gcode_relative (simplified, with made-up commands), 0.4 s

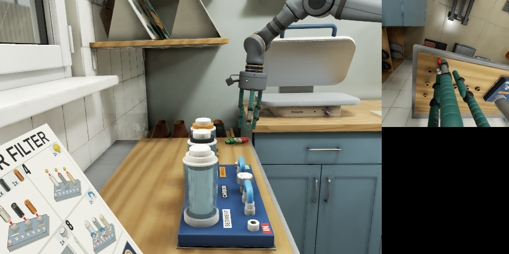R 671 -196 925, 10 4 -99, -84 53 -6, 41. Base. Camera 785 954 1207, 8 -97 -24, -100 -8 -3

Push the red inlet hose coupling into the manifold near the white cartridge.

G91 G1 X0.8 Y-12.8 Z-15.1 A-2.9 B0.8 C2.6 S40.7
